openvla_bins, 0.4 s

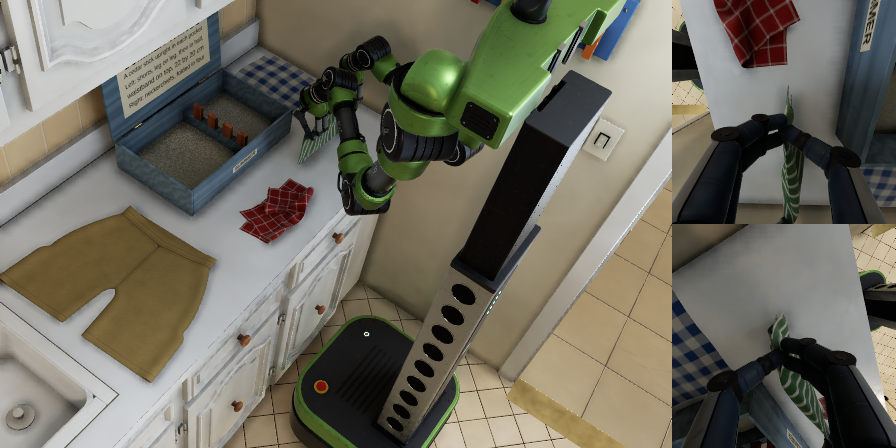R 32 -370 2137, -13 65 75, 58 67 -48, 0, tips 0 -6 142, 12 5 144, -12 5 144. L -75 -260 2028, -13 65 75, -76 -56 35, 0, tips 0 5 141, 12 -5 143, -12 -6 144. Base. Camera 1539, 15 -62 -77

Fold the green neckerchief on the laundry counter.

128 128 128 128 128 128 0 128 128 128 128 128 128 128 128 128 128 128 128 129 127 129 0 128 128 128 128 128 128 128 128 128 128 128 128
